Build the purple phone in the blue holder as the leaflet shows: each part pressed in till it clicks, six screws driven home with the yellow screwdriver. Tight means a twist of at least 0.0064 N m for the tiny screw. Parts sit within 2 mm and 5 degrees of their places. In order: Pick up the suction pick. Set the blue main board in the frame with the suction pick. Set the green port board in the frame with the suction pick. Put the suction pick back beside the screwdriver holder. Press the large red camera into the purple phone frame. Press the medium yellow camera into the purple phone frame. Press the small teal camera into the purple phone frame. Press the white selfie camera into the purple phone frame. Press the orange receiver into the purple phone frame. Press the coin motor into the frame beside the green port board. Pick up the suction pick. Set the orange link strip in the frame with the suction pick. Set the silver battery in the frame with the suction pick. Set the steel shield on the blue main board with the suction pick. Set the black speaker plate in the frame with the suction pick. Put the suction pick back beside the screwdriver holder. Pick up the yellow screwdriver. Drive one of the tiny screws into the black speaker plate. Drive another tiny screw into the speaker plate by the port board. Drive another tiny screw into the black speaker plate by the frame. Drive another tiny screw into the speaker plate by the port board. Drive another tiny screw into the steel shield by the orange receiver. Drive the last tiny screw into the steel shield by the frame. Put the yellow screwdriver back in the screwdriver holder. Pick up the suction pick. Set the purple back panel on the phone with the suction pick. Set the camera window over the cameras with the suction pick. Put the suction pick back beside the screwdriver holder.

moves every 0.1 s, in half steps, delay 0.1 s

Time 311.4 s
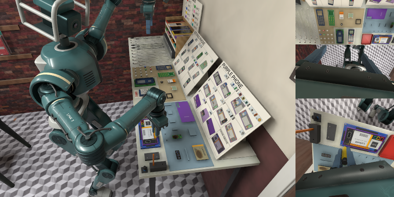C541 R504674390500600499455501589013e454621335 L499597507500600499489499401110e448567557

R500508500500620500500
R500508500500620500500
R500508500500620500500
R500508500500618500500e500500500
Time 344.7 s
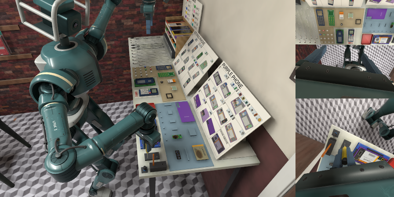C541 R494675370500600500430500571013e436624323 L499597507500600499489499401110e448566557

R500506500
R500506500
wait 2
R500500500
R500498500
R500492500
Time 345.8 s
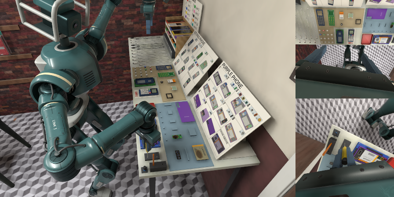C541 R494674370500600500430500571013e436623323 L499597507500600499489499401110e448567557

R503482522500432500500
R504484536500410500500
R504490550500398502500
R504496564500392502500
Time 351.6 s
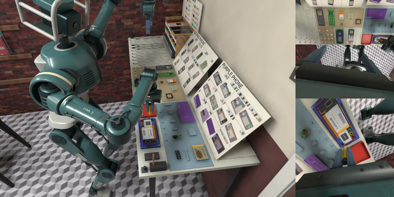C541 R498673426500600501410500543013e471629357 L499597507500600499489499401110e448566557

R498508500498620500500
R498508500500622502500
R498508500500620502500
R498508500500622502500
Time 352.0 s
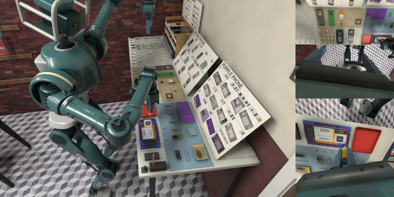C541 R498673426500600501476500597013e471631357 L499597507500600499489499401110e448566557

R498508500498620502500
R498508500498620502500e502488498
R498508500500620502500e501484496
R498508500500620502500
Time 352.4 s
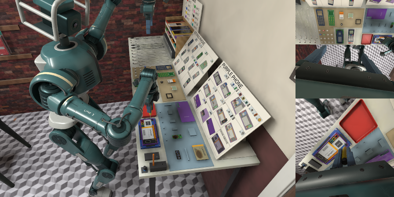C541 R498674427500600500559500581013e471630357 L499597507500600499489499401110e448566557

R498508500500622502500
R500508500500614502500
R498502500500570502500
R498496500500520502500
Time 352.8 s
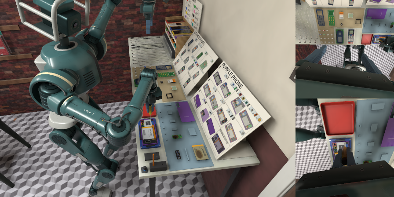C541 R498673426500600500599500512013e471632358 L499597507500600499489499401110e448566557

R498494500500458502500
R500494500500410500500
R500498500500388498500
R500500500500386500500
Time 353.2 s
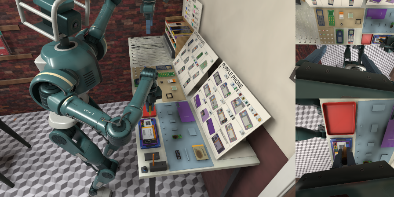C541 R498673426499600500587500549013e471630358 L499597507500600499489499401110e448566557

R500500500500386500500
R500500500500384500500
R500500500500384500500
R500500498500382500500
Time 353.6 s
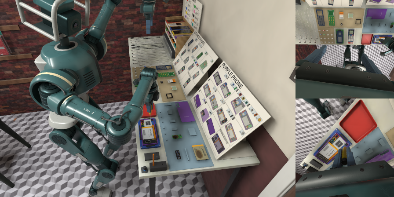C541 R498673426500600500522500598013e472629357 L499597507500600499489499401110e448566557

R500500498500382500500
R500500500500384500500
R500500500502384500500
R500500500502384500500
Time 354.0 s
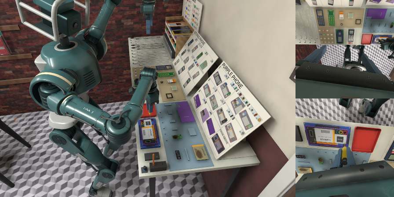C541 R498673426500600500449500586013e472627357 L499597506500600499489499401110e448566557

R502500498500384500500
R502500500500382500500
R500500500500384500500
R500500500500384500500
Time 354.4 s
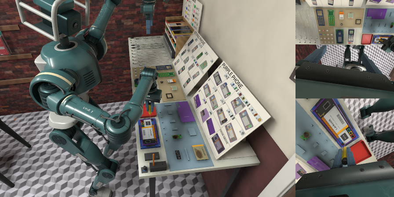C541 R498673426500600500402500518013e472626357 L499597507500600499489499401110e448566557

R500500500500384500500
R502500500500384500500
R500500502500384500500
R500500502500384500500
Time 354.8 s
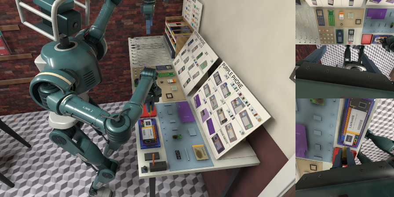C541 R498673426500600500422500438013e472625356 L499597507500600499489499401110e448566557

R500500500500384500500
R500500500500382500500
R500500500500382500500
R500502500500384500500
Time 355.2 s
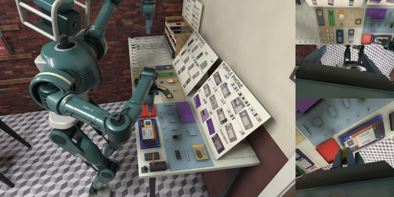C541 R498673426500600500507500400013e472624356 L499597507500600499489499401110e448566557

R500502500500386500500
R500502500500392500500
R500504502500432500500
R500504502500474500500
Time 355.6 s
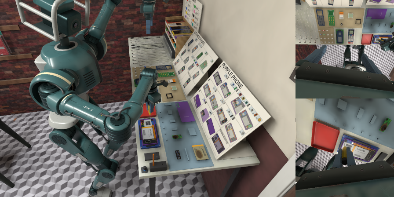C541 R498673426499600500575501434013e472624357 L499597507500600499489499401110e448566557

R500506500
R500508500
hold
hold
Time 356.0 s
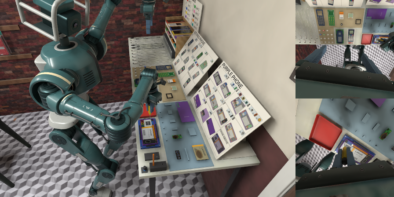C541 R498674427500600500579500438013e472624357 L499597507500600499489499401110e448566557

hold
hold
hold
hold
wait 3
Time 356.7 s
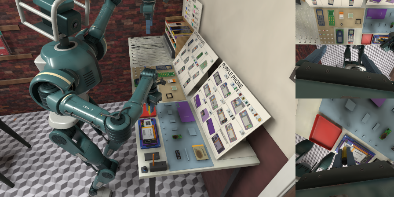C541 R498674427500600500579500438013e472624357 L499597507500600499489499401110e448566557

hold
hold
hold
hold
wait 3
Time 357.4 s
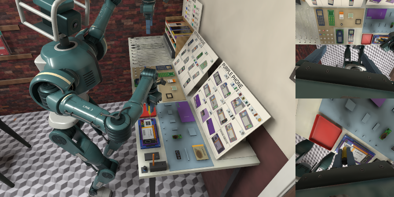C541 R498674427500600500579500438013e472624357 L499597507500600499489499401110e448566557

hold
hold
hold
hold
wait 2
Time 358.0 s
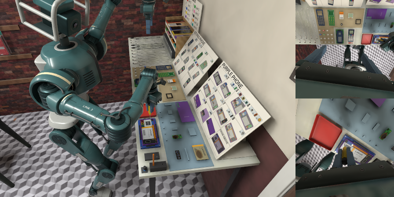C541 R498674427500600500579500438013e472624357 L499597507500600499489499401110e448566557

hold
hold
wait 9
R500502498
R502496498
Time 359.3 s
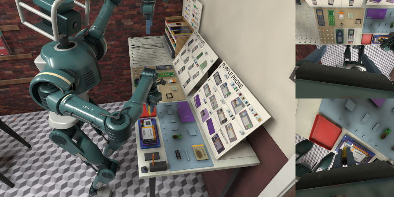C541 R498674427500600500579500438013e472624357 L499597507500600499489499401110e448566557

hold
R500500500
R500504502
R500506502
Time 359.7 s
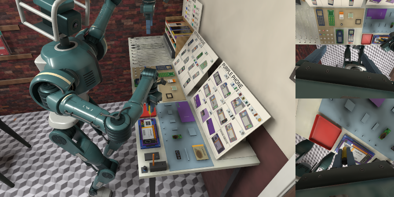C541 R498673426500600500579501438013e472624357 L499597507500600499489499401110e448566557

R500506500
R500508500
hold
hold
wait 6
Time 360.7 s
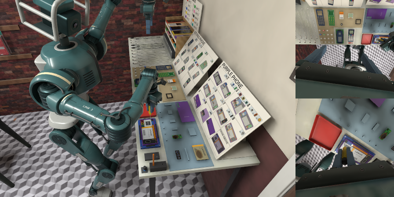C541 R498674427500600500579500438013e472624357 L499597507500600499489499401110e448566557

hold
hold
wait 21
R500508498500508500500
R500508498500546500500
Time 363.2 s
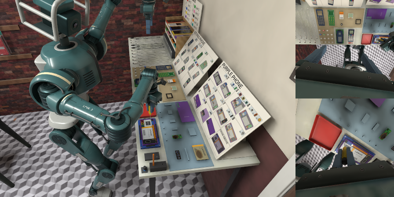C541 R498674427500600500578500438013e472624357 L499597507500600499489499401110e448566557

R500508498500590500500
R500508498500612500500
R500508498500618500500
R500508498500618500500
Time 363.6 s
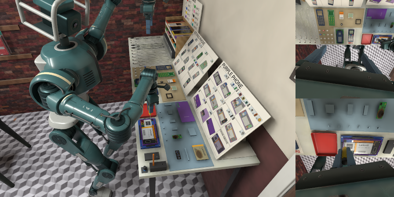C541 R498674426500600500516500401013e472625357 L499597507500600499489499401110e448566557

R500508498500618500500
R500508498500618500500
R500508498500616500500
R500508498500618500500e500502502
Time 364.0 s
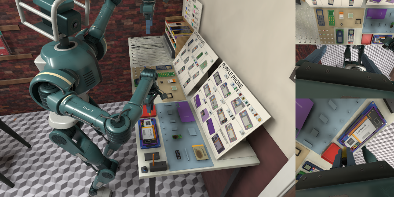C541 R498674426500600500435500424013e471626357 L499597507500600499489499401110e448566557

R500508498500618500500
R500508498500618500500
R500508498500618500500
R500508498500618500500
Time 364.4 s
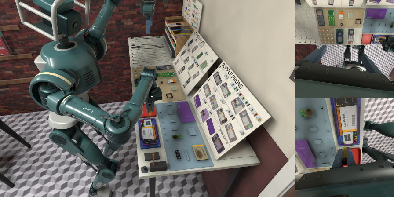C541 R498674426500600500400500498013e471627356 L499597507500600499489499401110e448566557

R500508500500618500500
R500508500498616500500
R500508500498618500500
R500508498500618500500
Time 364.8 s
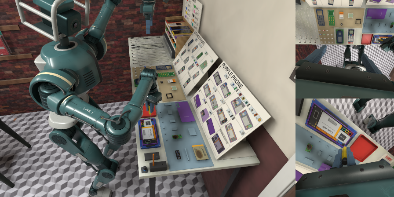C541 R498674426500600500433500574013e471629357 L499597507500600499489499401110e448566557

R500508498500618500500
R500508498500616500500
R500508500498616502500
R500508500498618502500
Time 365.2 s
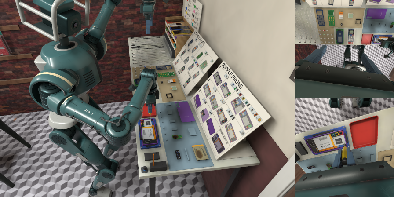C541 R498674426500600501501499600013e471630357 L499597507500600499489499401110e448566557

R500508500498618500500
R500508498500618500500
R500508498500618500500
R500508498500618502500
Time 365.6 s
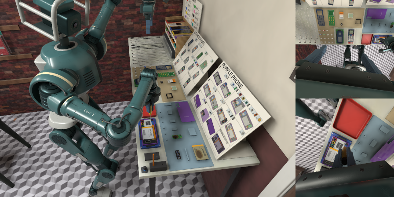C541 R498674426500600501583499556013e471633358 L499597507500600499489499401110e448566557

R500508500498610502500e501508504
R500502500498570502500
R498498500500518500500
R498496498500458500500e501482496
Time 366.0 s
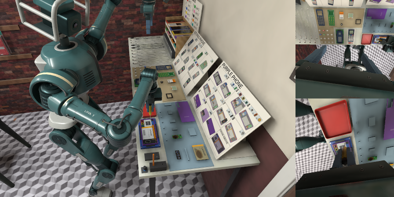C541 R498673427500600500600500510013e471634358 L499597507500600499489499401110e448567557

R500494498500412500500e503464491
R500496500500388500500
R500500500500386500500
R500500500500384500500
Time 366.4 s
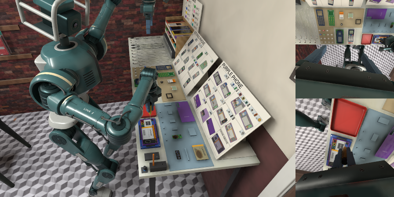C541 R498673426500600500568500573013e472629357 L499597507500600499489499401110e448566557

R500500498500384500500
R500500498500382500500
R500500500500384500500
R500500500500382500500
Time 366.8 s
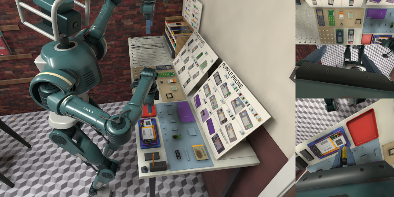C541 R498673426500600500489500599013e472627357 L499597507500600499489499401110e448566557

R500500500500384500500
R502500500500384500500
R502500498500384500500
R500500498500384500500
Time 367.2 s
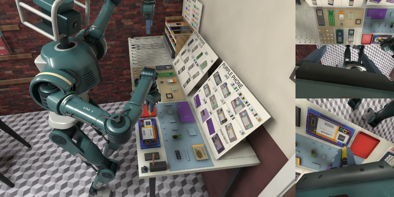C541 R498673426500600500418500557013e472626357 L499597507500600499489499401110e448566557

R500500500500384500500
R500500502500384502500
R500500502500384502500
R502500500500384500500
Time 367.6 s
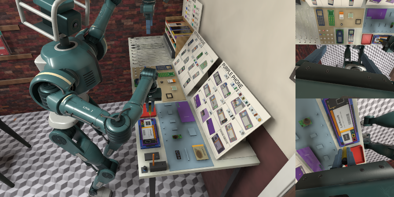C541 R498673426500600500403499475013e472625357 L499597507500600499489499401110e448566557

R502500500500384500500
R500500500500384500500
R500500500500384500500
R500500500500384500500
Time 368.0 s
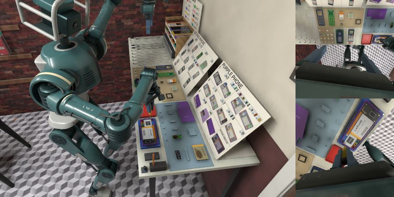C541 R498673426500600500455500411013e472624356 L499597507500600499489499401110e448566557

R500500500500384500500
R500500500500384500500
R500502500500384500500
R500502502500382500500
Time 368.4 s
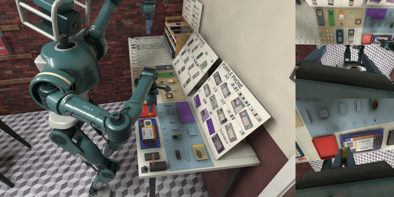C541 R498673426500600500537500407013e472623356 L499597507500600499489499401110e448566557

R500502502500392500500
R500504500500430500500
R500506500
R498506500
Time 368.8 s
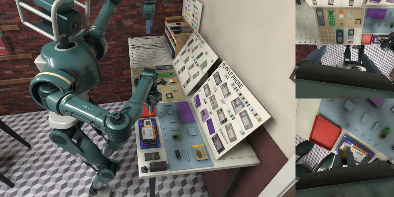C541 R498674426500600500579500438013e472623356 L499597507500600499489499401110e448566557

R498508500
hold
hold
R500508500
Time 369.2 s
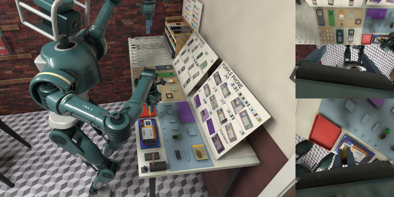C541 R498674426500600500579500438013e472623356 L499597507500600499489499401110e448566557

hold
hold
hold
hold
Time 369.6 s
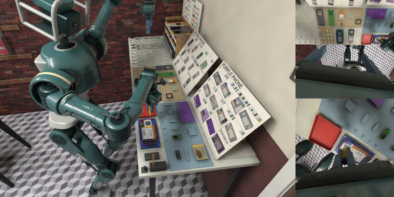C541 R498674426500600500579500438013e472623356 L499597507500600499489499401110e448566557

hold
hold
hold
hold
hold
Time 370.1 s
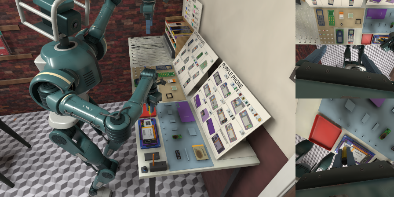C541 R498674426500600500579500438013e472623356 L499597507500600499489499401110e448566557

hold
hold
hold
hold
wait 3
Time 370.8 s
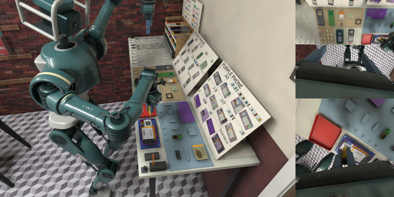C541 R498674426500600500579500438013e472623356 L499597507500600499489499401110e448566557

hold
hold
hold
hold
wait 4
